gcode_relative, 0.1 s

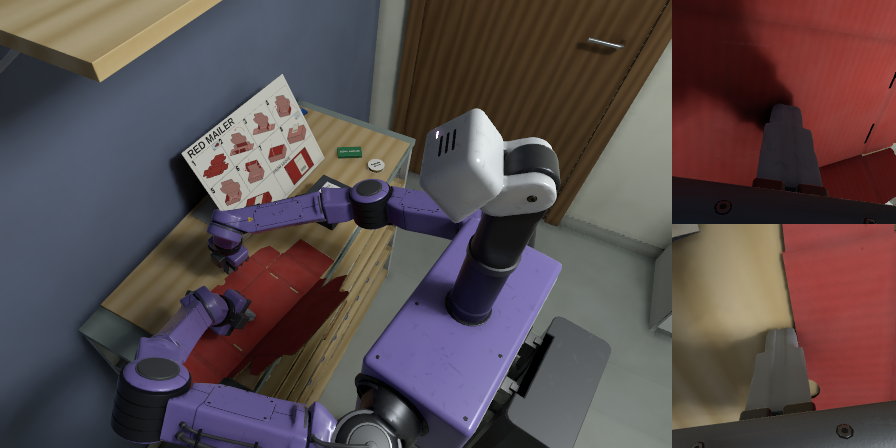R 637 2 885, 18 0 -98, -98 2 -18, 0. L 499 74 887, 0 -51 -86, -2 -86 51, 0. Base. Camera 3 406 1927, 37 -52 -77, -80 -60 2

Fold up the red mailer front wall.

G4 P0
